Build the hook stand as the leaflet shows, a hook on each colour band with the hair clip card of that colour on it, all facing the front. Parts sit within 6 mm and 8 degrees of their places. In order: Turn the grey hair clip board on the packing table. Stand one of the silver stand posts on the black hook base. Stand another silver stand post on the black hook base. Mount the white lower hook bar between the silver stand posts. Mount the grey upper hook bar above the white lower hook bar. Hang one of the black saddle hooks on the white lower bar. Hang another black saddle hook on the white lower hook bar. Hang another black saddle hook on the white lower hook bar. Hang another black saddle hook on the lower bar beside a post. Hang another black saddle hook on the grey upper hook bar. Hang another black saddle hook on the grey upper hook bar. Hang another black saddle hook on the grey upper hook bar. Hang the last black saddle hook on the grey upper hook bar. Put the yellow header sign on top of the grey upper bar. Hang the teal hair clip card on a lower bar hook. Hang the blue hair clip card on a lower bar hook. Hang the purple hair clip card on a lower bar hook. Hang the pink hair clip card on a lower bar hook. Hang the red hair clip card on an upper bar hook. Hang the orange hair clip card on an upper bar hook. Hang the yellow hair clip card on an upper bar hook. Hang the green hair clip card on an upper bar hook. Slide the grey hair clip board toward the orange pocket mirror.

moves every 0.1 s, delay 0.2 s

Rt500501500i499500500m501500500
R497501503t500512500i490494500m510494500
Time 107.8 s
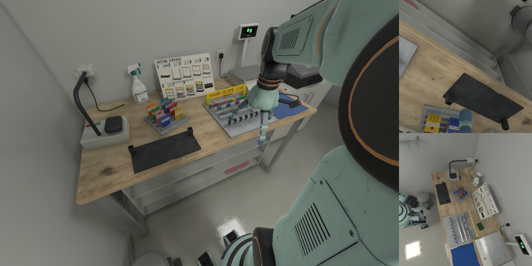C545 R549589349499600499415499448142t500418647i571541647m429541647e538509264

R492503507500501500500
R483507515501502501500t500510499i491495499m509495499
R473511523502503502500t500507499i491495499m509495499
R466513529502503502500t500506500i490495500m510495500
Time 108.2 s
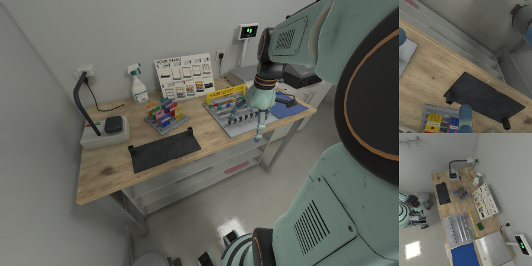C545 R546590351499600499414499449126t500429647i561535647m439535647e538509266

R463514532502504503500t500505500i490494500m510494500
R462515532502504503500t500506500i489494500m511494500
R462515532502504503500t500507500i490494500m510494500
R462514532502504503500t500508500i490494500m510494500
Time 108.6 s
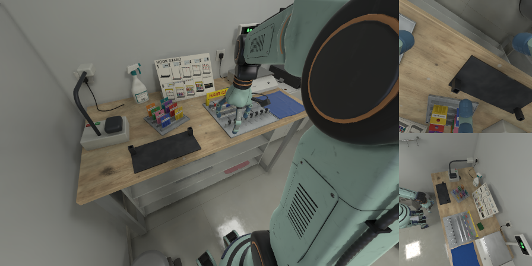C545 R529597366496600502411498454100t500438646i548528647m452528647e538512280

R463514533503504503500t500509500i490494500m510494500
R463515532503504503500t500509500i490494500m510494500
R462515533502504503500t500509500i490494500m510494500
R461515533502504503500t500511500i490494500m510494500
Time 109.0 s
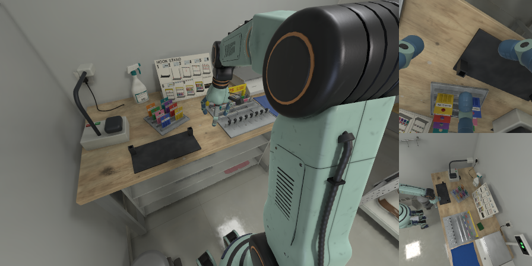C545 R515603378494600504409496459078t500447646i538522647m462522647e535515291

R461515533503504503500t500512500i496497500m504497500
R462514533503504503500t500512500i496498500m504498500
R462514533502504503500t500505500i499499500m501499500
R463515533502504502500t500505498i490494497m510494497
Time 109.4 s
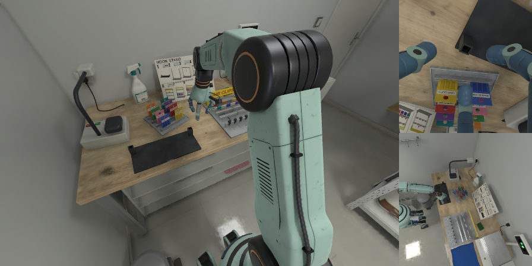C545 R495610394490599508407494465053t500462647i529516647m471516647e527526308

R463515533503504502500t500505500i499500500m501500500
R462515533503504503500t500507498i492496497m508496497
R462515533503504503500t500514496i485491493m515491493
R465514531502504503500t500500501i503502501m497502501
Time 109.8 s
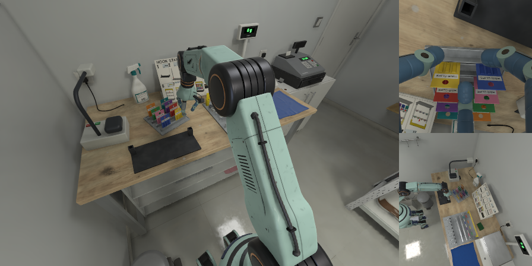C545 R481616406489599510405492470042t500468646i524514646m476514646e521536318

R469512526502503503500
R478509520502502502500
R486505513
R492503507501501501500
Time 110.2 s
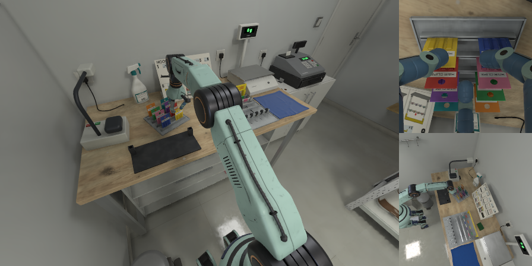C545 R466622418486598513404490474040t500470646i524514646m476514646e512555330

hold
hold
hold
R501500500
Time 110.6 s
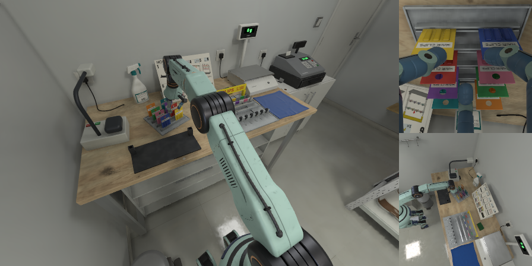C545 R463623421486598514404489475045t500469647i526515646m474515646e510563334

R502500500 B501499501
R503500499 B502498503
R503500499500501500500 B502497504
R504500499 B503496505
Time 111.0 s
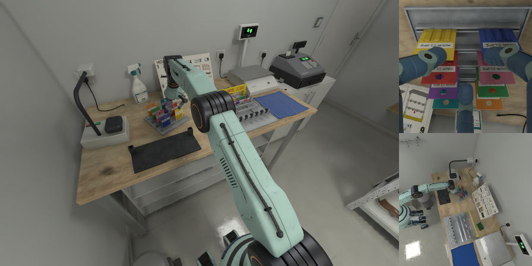C545 R464623421485598514404489475045t500469647i526515646m474515646e510563333

R506500498500502500500 B504495507
R506500498 B504495508
R507500497500502500500 B505494509
R508500496500502500500 B506493510
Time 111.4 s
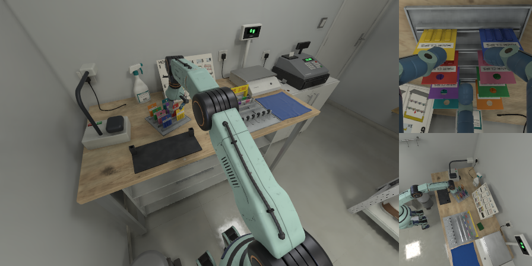C545 R466623420486598515403489478045t500469647i526515646m474515646e511559332

R509499497500502500500 B507492511
R510500496500502500500 B507491512
R510500495500503500500 B507491513
R511500495500503500500 B508491514
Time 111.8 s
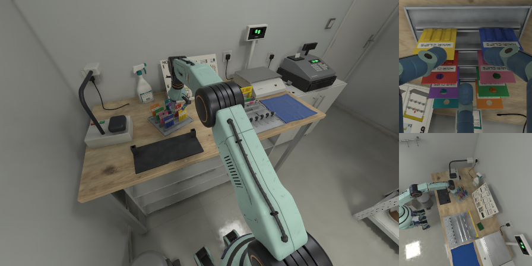C545 R470623419486598515403489480045t500469647i526515646m474515646e513554330

R512500495500503500500 B509490515
R512500494500503500500 B509489516
R513500494500503500500 B509488516
R513500493500503500500 B510488517
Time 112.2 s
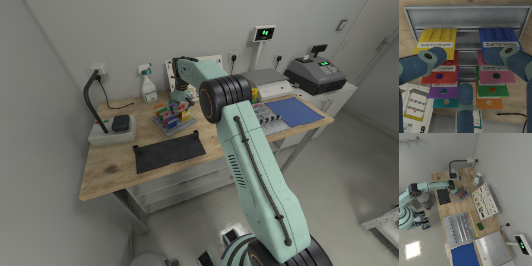C545 R475623417487598516402489485045t500469647i526515646m474515646e516549327

R513500492500504499500 B510488518
R513500493500504499500 B511488518
R514500493499503500500 B511488517
R514500492499503500500 B511487518
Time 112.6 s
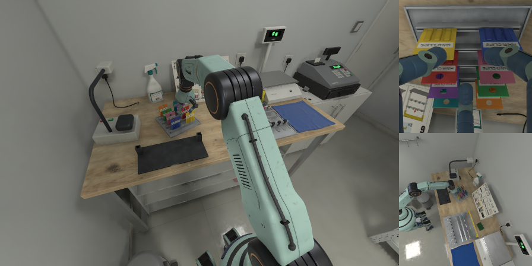C545 R480623413488598517401490490045t500469647i526515646m474515646e519543323

R513500491500504500500 B510487519
R513500491500504500500 B510487519
R513500491500504500500 B511487518
R513500492500504500500 B511487518
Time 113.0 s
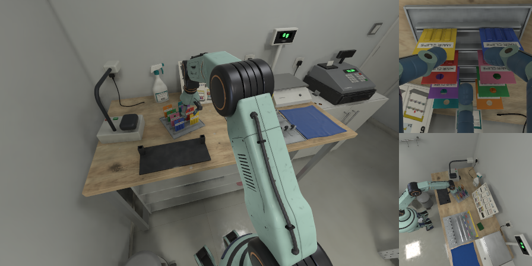C545 R487623409489598517401489496045t500469647i526515646m474515646e522537319

R513500492500503500500 B511487518
R513500491500503500500 B510488518
R512499491499504500500 B510488517
R511500490499504500500 B510488517
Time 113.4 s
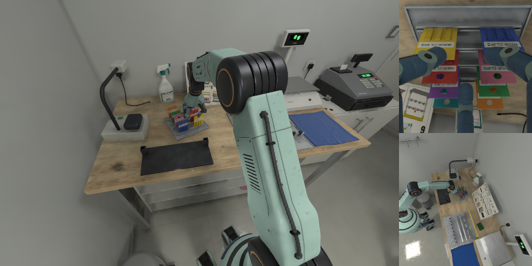C545 R493623405489598518401489502045t500469647i526515646m474515646e524532315

R511501492500503499500 B509489516
R510500492500503499500 B509490516
R509499492500503500500 B508490515
R509500492500502500500 B508490514
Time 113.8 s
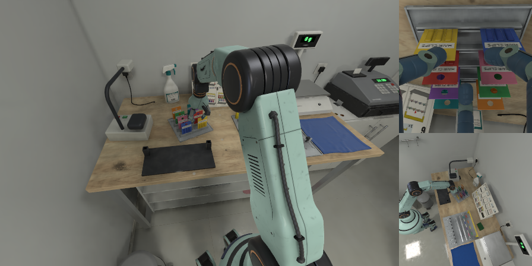C545 R497623402491598518401489507045t500469647i526515646m474515646e526530312

R509500492500502500500 B508491513
R508500493500503500500 B507492512
R506500494 B506492510
R506500494499502500500 B506493509
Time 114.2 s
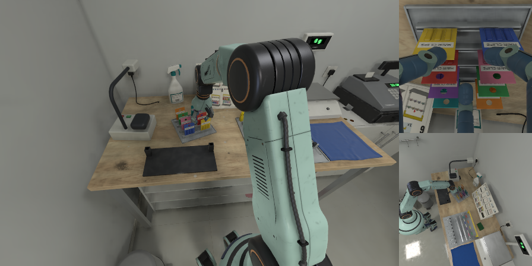C545 R501623399491598519401489510045t500469647i526515646m474515646e528527309

R506500495 B505494509
R504500496500501500500 B504495508
R503500496500501500500 B503496506
R503500497500501500500 B503497505
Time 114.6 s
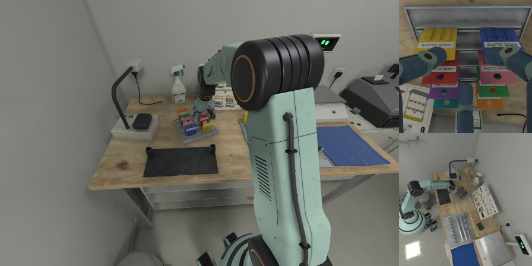C545 R504623396492598519401489513045t500469647i526515646m474515646e529525307

R502500498 B502497504
R501500499 B502498502
R501500499500501500500
hold
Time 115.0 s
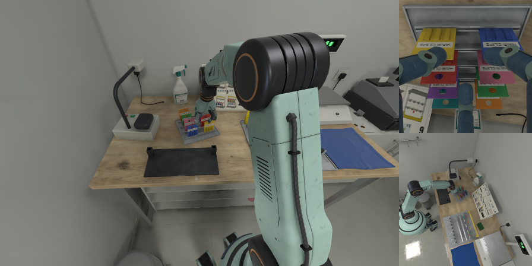C545 R505623395492598519402489514045t500469647i526515646m474515646e529524306

hold
hold
hold
R500502500
R499503500
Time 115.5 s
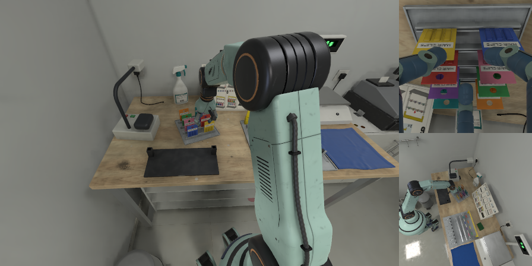C545 R505623395492598519402489515045t500469647i526515646m474515646e530524306

R499506499
R499508499
R499508499
R499507500
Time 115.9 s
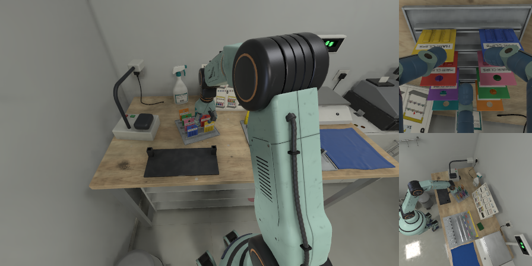C545 R505624395492598519402489515045t500469647i526515646m474515646e529525307

R499505500
R499504499
R500502499
hold
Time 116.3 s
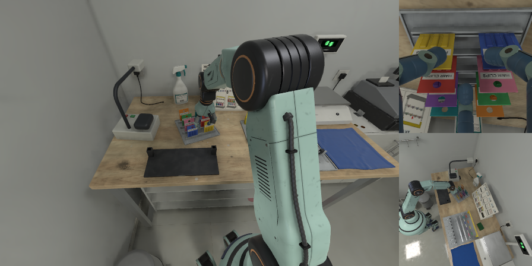C545 R505627395492598519402489515045t500469647i526515646m474515646e529525308

hold
hold
R499504501
R499509502
R499517503500499499500
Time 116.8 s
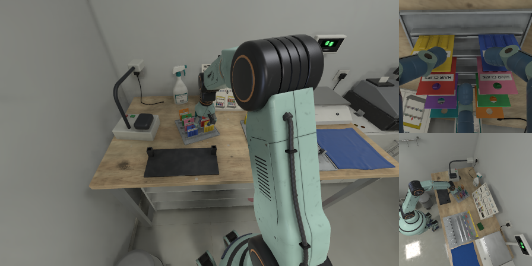C545 R505628395492598519402489515045t500469647i526515646m474515646e529525308

R498524504
R497529505
R498530505
R498528505
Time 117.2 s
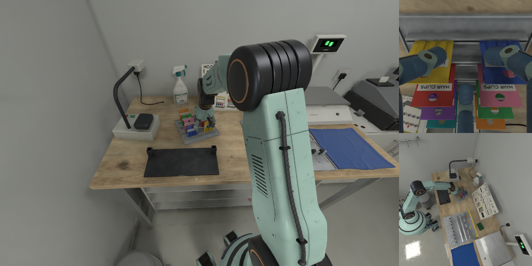C545 R504635396493598519402490514045t500469647i526515646m474515646e528528311

R498524504
R499520504
R499516503
R499511502
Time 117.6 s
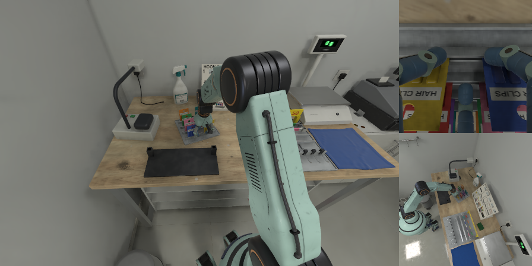C545 R503647398493598519402490514045t500469647i526515646m474515646e526534318

R499506501
hold
hold
hold
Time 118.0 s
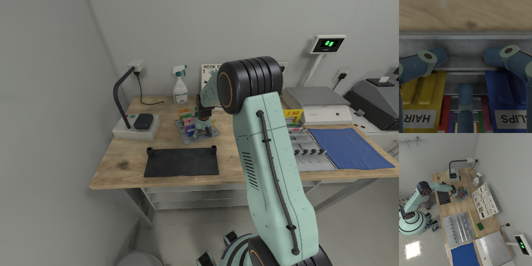C545 R503652399493598519402490514045t500469647i526515646m474515646e525537320

Rt500508500i493496500m506497501
Rt500510500m507496500
Rt500511500m507495500
Rt500504500m509495499
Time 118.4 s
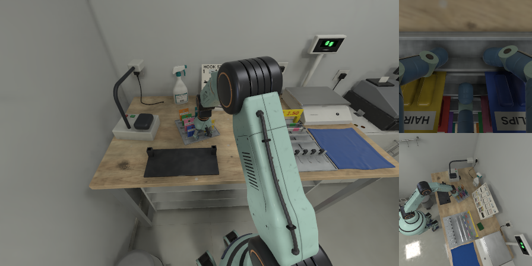C545 R503652399493598519402490514039t500473647i524514647m476514647e525537320

R500500501t500502499i497498500m509495498
Ri497498500m509495497
Rt500500498m509494497
Rt500499498m509495497
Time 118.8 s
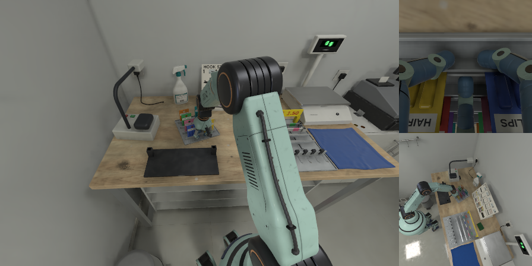C545 R503652399493598519402490514025t500478647i520511647m486508646e525537320

Rt500498498i498500499m509495496
Rt500499499i498502499m509495496
Rt500500501i498503499
Rt500501503i498505499
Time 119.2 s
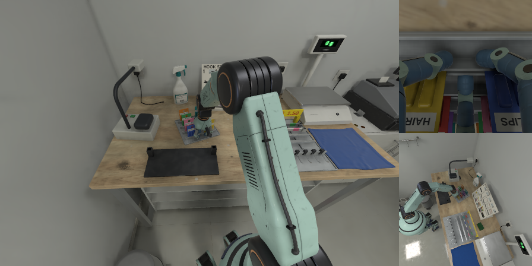C545 R503652399493598519402490514023t500476645i520510647m489506645e525537320

hold
R503500500500498500500
R507501502500496500500
R513501505500494500500
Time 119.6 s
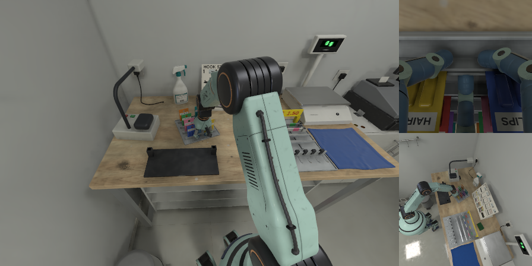C545 R503652399493598519401490514024t500476648i520512646m490507646e525537320

R519500507500491500500t500500498i499497500
R522500508500489501500t500500497i498495500
R522501508500488500500t500500497i497494501
R521500508500489500500i496495501
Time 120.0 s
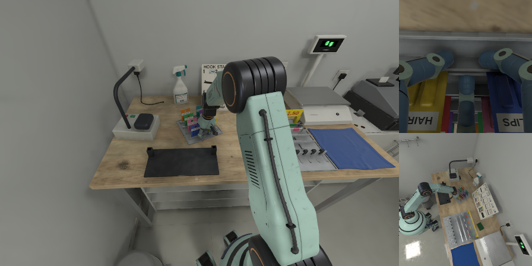C545 R509652401490598518401490503024t500476647i521512646m490507646e528537321

R522500508500488500500t500503499i496498500
R522501508500488500500t500506500i497501499
R522501509500488500500
R522500508500488500500
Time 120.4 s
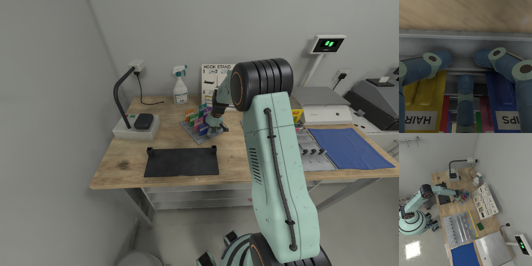C545 R518652404487598515402489485022t500475645i519509648m490506646e533539324

R522500508501488500500t500500501i503505498
R522501508501488500500i504506499
R521501508500488499500t500499501i504506498
R519500507500488500500i504506500
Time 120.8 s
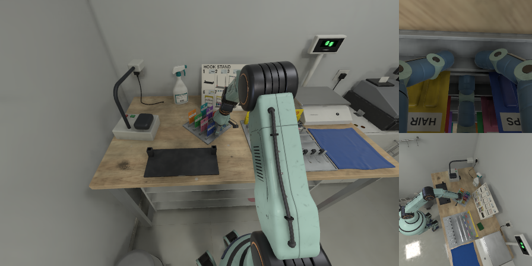C545 R528652408484598513406489468022t500477647i519511646m490507646e538541327

R520501507500488500500t500501500i501502501
R520500507500488500500t500502499i499498502
R518500506500489500500
R515501505500491500500
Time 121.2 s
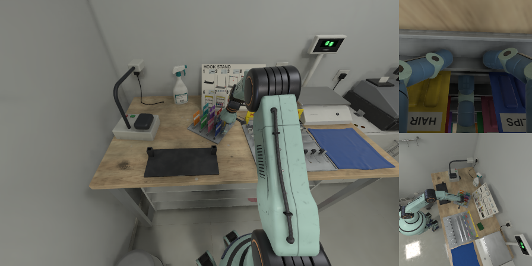C545 R536652411482598510413489451027t500476647i523516646m490507646e542544330

R512501504500492500500
R508500503500495500500
R506500501500497500500
hold
